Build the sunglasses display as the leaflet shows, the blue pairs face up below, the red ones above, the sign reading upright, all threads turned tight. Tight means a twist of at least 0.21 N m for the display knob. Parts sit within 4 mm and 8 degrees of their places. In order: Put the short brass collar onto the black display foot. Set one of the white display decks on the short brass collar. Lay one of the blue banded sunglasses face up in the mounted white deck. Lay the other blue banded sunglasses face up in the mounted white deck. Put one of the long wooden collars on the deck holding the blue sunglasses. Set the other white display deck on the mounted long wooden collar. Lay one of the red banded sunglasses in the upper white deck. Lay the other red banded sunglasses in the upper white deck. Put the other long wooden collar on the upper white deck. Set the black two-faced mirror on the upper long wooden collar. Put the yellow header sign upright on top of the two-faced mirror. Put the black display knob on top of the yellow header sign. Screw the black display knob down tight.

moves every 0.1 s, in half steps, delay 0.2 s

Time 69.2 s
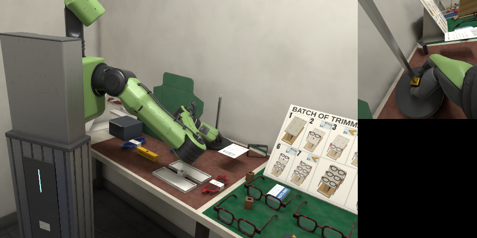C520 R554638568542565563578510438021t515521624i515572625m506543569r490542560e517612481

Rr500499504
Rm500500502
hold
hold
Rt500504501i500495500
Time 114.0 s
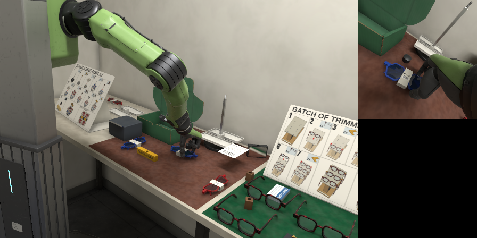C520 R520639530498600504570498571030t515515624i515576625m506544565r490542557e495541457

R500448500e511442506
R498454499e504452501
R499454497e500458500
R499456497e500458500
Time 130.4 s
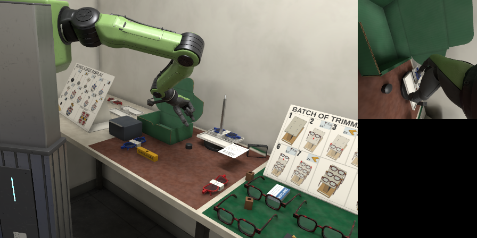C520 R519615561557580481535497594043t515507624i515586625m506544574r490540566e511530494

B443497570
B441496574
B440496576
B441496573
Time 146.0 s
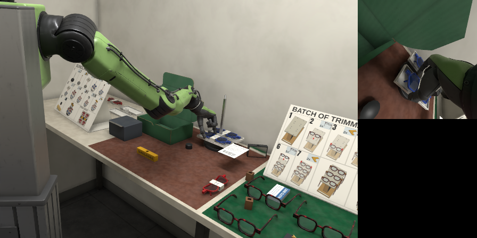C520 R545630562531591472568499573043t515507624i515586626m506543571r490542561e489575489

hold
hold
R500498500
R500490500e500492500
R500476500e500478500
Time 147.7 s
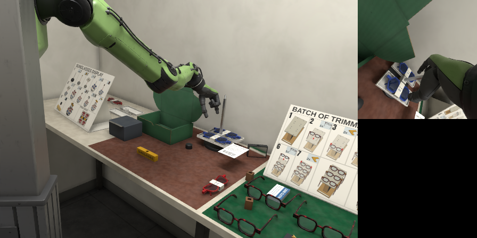C520 R545604562531591472569499573043t515507624i515586626m506544574r490541566e489551489

R499464499e499458501
R500474500e499464501
R500486500e499480501
hold
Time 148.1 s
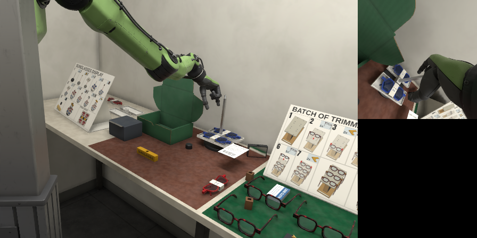C520 R545595562531591472568499573043t515507624i515586626m506544574r490541566e489541489

hold
hold
hold
R483482506507502499500
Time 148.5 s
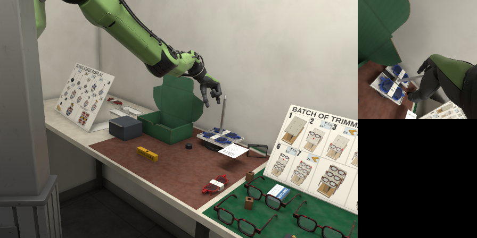C520 R545593562531591472568499573043t515507624i515586626m506544574r490541566e489539489

R470470507514506497500
R476486481520514497500
R492510452523522497500
R509530429524524496500
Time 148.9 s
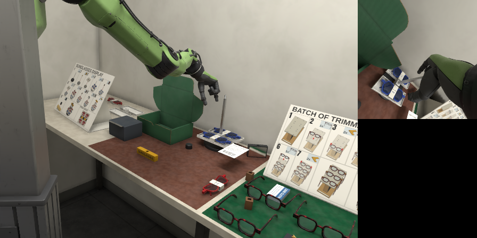C520 R542590563531592476570495571043t515507624i515586626m506544574r490541566e490540486

R521542418523522497500
R528546414523520497500
R532542415524518499500
R533534423524514502500
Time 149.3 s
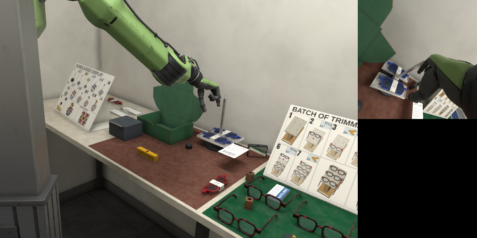C520 R544597547530595489581480555043t515507624i515587626m506544574r490541566e498540464

R533522437525510503500
R524502471524502504500
R513486502521498504500
R504486510513498502500
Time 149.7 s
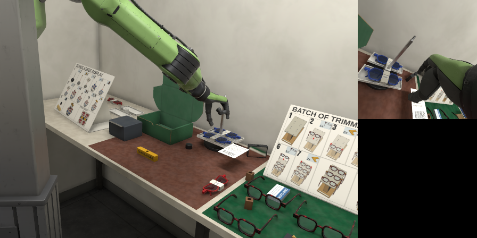C520 R551603533529596502586473544043t515507624i515587626m506544574r490541566e504535453

hold
R501498501500500500500
hold
R500500500 B500500499
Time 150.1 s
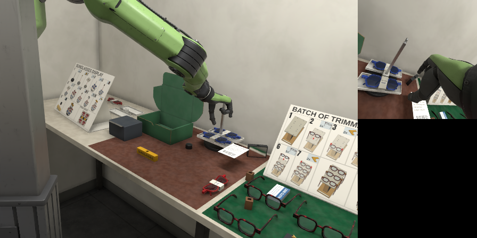C520 R553601534527595513586470542043t515507624i515587626m506544574r490541566e507530451

B500500491
B500500475
R501500496 B500500458
B500500445
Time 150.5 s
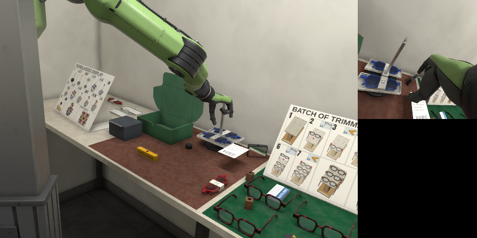C520 R554601533527595512586470542043t515507624i515587626m506544574r490541566e507530450

B500500437
R500498497 B500500433
B500500435
B500500443
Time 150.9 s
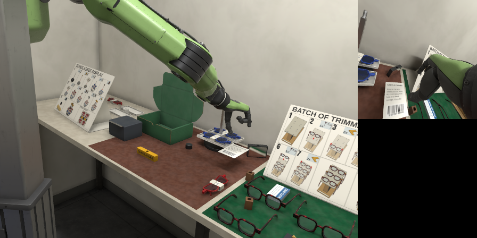C520 R568601506529595508591470528043t515507624i515587626m506544574r490541566e509530432

B500500454
B500500469
R500500504 B500500486
R499500506
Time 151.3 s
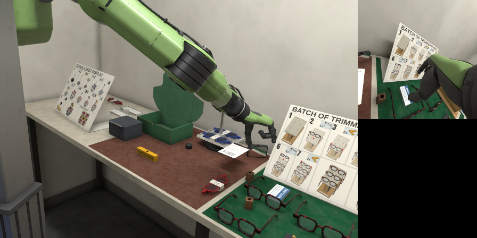C520 R579601474530595503595470511043t515507624i515587626m506544574r490541566e508530411

hold
hold
hold
hold
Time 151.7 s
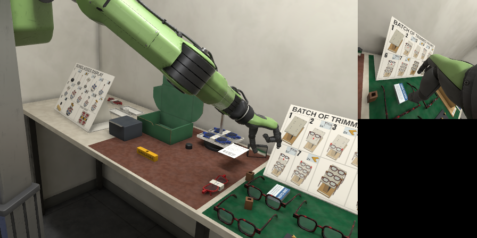C520 R580601470530595502595470509043t515507624i515587626m506544574r490541566e508530409

R491522485509502504500t500507500i500494500
R484544468517506510500t500502500i500497500
R474558451522510514500t500506500i500495500m500500499
R468564439527512517500t500502500m500500501
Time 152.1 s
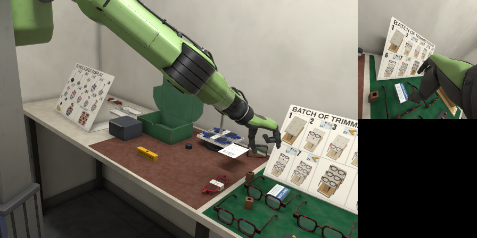C520 R580603469528596504596471508042t515508624i515585626m506544574r490541566e507530408

R463566428530514520500t500504500i500495500m500500501
R459564422529516522500t500504500i500495500
R458556419527518523500i500495500
R459546422525518522500t500504500
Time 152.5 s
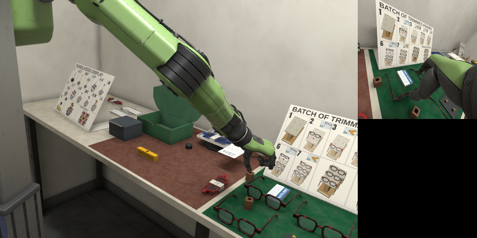C520 R573616457517596521599484494034t515513624i515580626m506544575r490541566e504530401

R464536431521516521500i500496499m500500499
R471526443515514516500t500508499i501491498m500500497r500500498
R484512468507508508500t500501500i500501500m500500499r501500500
R493502490m500500501
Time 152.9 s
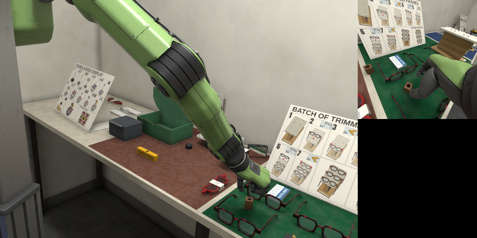C520 R563628439504592539598505479026t515518624i515574625m506544574r490541566e500529392

R497500501500500500500i499505501
hold
R499500502
R505508513503498499500
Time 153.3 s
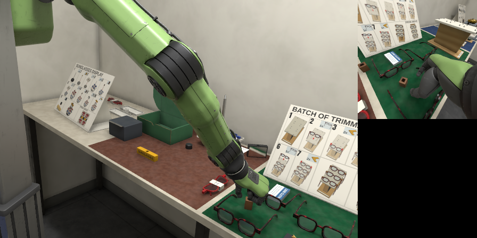C520 R562628437502591541597508477026t515519624i515575625m506544574r490541565e500528391

R511520529506498496500
R516530538508500497500
R516534538506500496500
R513534530504500495500
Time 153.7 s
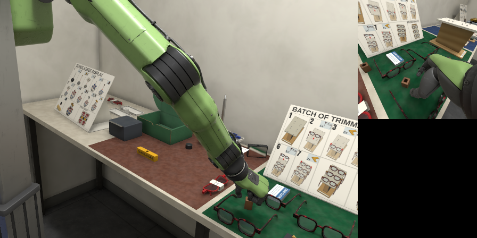C520 R563631440503590543597507478026t515518624i515576625m506544574r491541566e498533393

R509528519503500497500
R504520511
R502514505
R501508503
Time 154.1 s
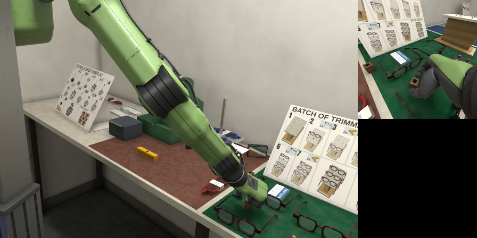C520 R566638447505588547597506478026t515518624i515576625m506544574r491541566e494543402

hold
hold
hold
Rt500506500i500495500
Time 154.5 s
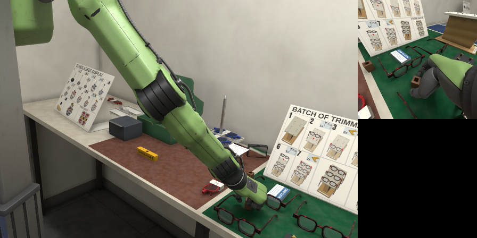C520 R566640447505588547597506478026t515518624i515576625m506544574r491541566e493545405

hold
Ri500494500
Rt500504500i500494500
Rt500504500i500494500
Ri500494500
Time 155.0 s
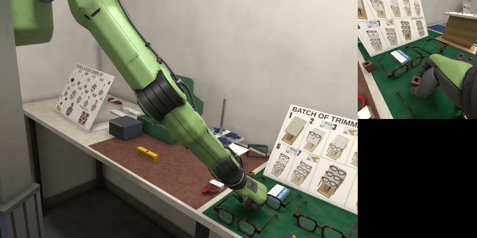C520 R566640447505588547597506478018t515524624i515570626m506544574r491541566e493545405

Rt500504500i501494500
Rt500504500i501494500
Rt500503499i501496499
Rt500510497i501489496m500500498r500500498
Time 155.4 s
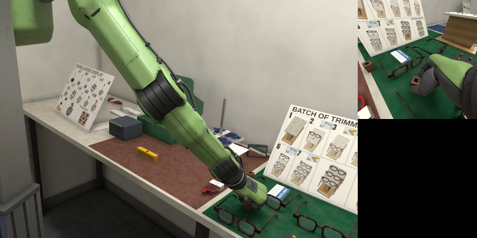C520 R566640447505588547597506478012t515527625i515564626m506544574r491541566e493545405

Rt501518494i502483493m500500497r499500497
Rt502520494i503481493m500500497
Rt502520494m500500497r500500497
Rm500500497r500500497
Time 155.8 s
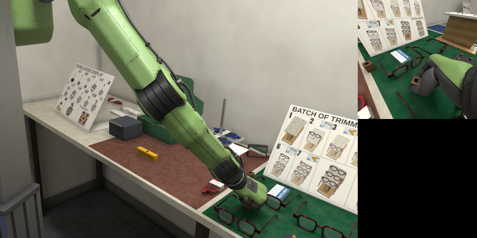C520 R566640447505588547597506478010t515528624i515562625m507544572r490541563e493545405

Rm500500497
Rm500500497r500501497
hold
R500488500m500500497r500501497
R501470498498502499500
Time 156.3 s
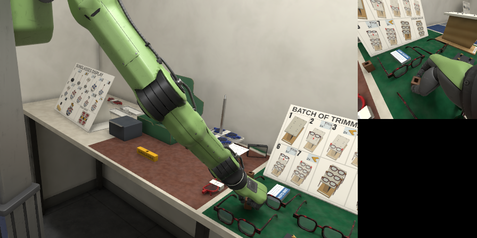C520 R566640447505588547597506478009t515529624i516562625m507544568r490541560e493545405

R505450509496508498500t503520494m500500497r500501498
R507434532495514496500
R513424554497518492500
R524420568497520488500m500501498
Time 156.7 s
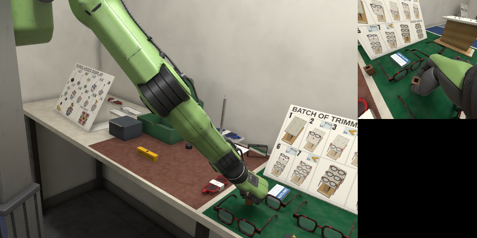C520 R567634448507589546597505475009t515529624i516562625m507544565r490542557e496540401

R534420570499522484500
R542420567499526484500
R550418560499528484500
R555418549500528485500
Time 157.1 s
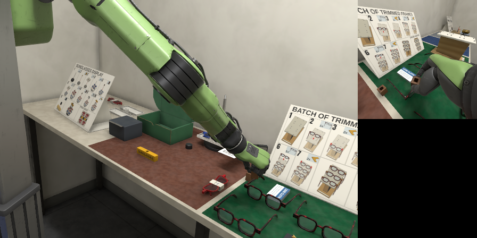C520 R572616461522588542592496461010t516529624i516562625m507545563r490543556e502534402

R557428535501528489500
R554442520499526493500
R541462507500518496500
hold
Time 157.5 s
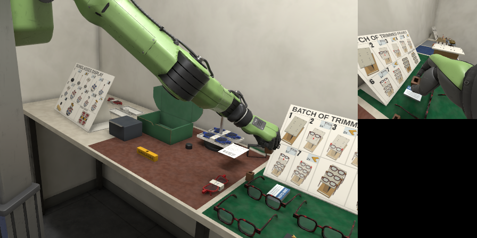C520 R584600472539585535581486442010t516529624i516562625m507545562r490543556e506535413

hold
R499496497
hold
hold
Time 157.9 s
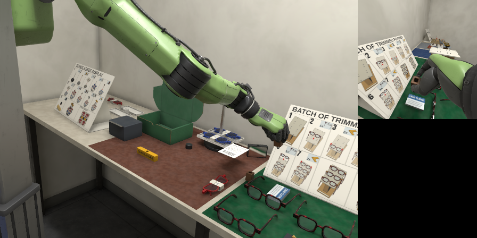C520 R590595473543584531575485436010t516529624i516562625m507545562r490543556e507535418

B500500501
R500500500 B500500508
B500500523
R498500504 B500500540
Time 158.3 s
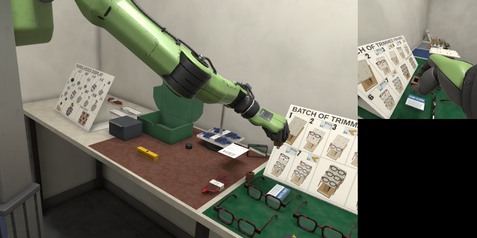C520 R590595473544584531575485436010t516529624i516562625m507545562r490543556e507535418

B500500553
R497498505 B500500562
R498498503 B500500568
B500500569
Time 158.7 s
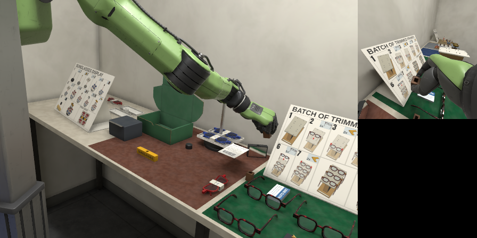C520 R584595494540584536582485445010t516529624i516562625m507545562r490543556e507535430

B500500565
B500500557
B500500546
R500500497 B500500533
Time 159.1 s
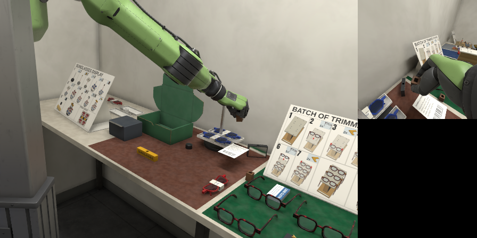C520 R566595532531584543592485463010t516529624i516562625m507545562r490543556e504535454

B500500517
R503500495
hold
hold
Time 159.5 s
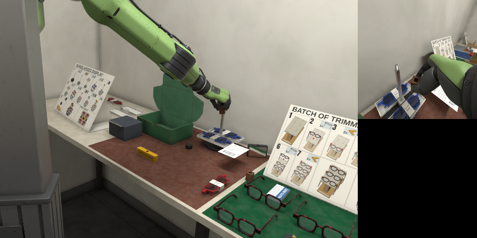C520 R554595550527584546595485473010t516529624i516562625m507545562r490543556e501535465

hold
hold
R497480508500510500500
R495458518500522500500
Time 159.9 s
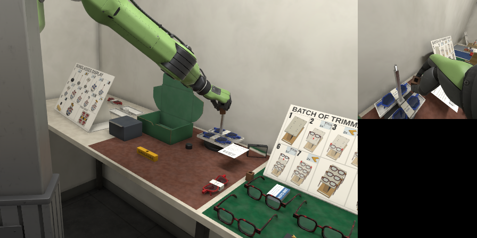C520 R555595549527584546595485472010t516529624i516562625m507545562r490543556e501535465

R494440527501532501500
R492430531502538506500
R494432532502540511500
R495440531502538517500
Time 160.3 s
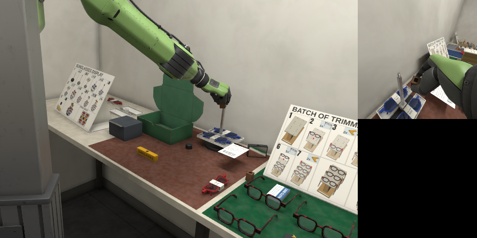C520 R554587552533584543590486459010t516529624i516562625m507545562r490543556e500535471

R500458530503530519500
R503480527505520517500
R502492514504510510500
hold
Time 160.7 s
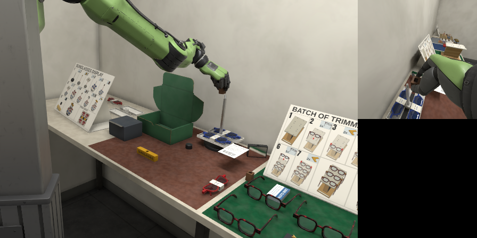C520 R553574560532588535575498434010t516529624i516562625m507545562r490543556e494532491

hold
hold
R500500500
R505500503
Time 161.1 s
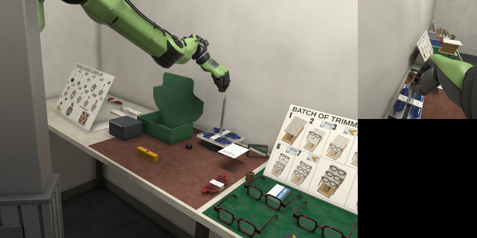C520 R553573561531589535574501432010t516529624i516562625m507545562r490543556e493531492

R514502507503500503500
R519504510505500503500
R518506511505500503500
R515506508
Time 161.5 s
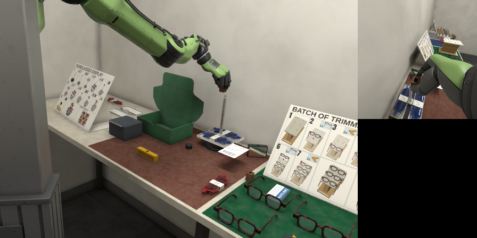C520 R555574562530588536573503432010t516529624i516562625m507545562r490543556e493530494

R510504505501498501500
R505502503
R501502501
hold
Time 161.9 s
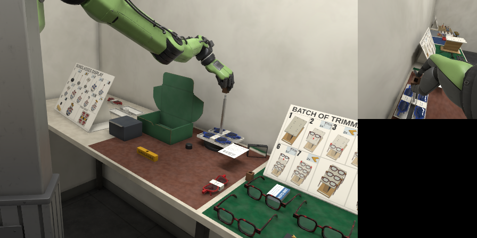C520 R558575563528588538574505433010t516529624i516562625m507545562r490543556e493529496

hold
R500500500500500500500
hold
Rt503520494
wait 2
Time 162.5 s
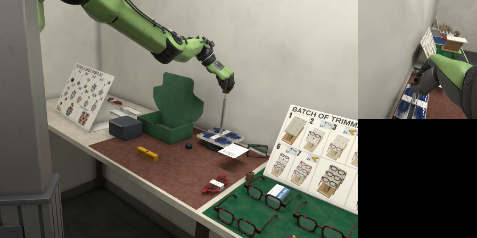C520 R559575564528588538574506433010t516529624i516562625m507545562r490543556e492528496

hold
R499502499
R499506499e500508500
R499506501e500510500
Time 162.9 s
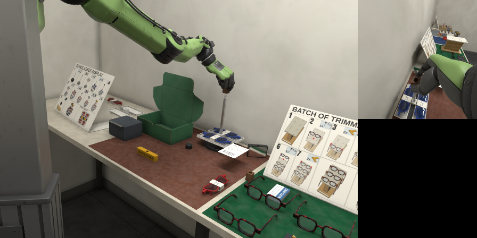C520 R559575564528588538574506433010t517529624i516562625m507545562r490543556e492529496

R499506501
R500504500
R500508500e500508500
R500508500e500512500
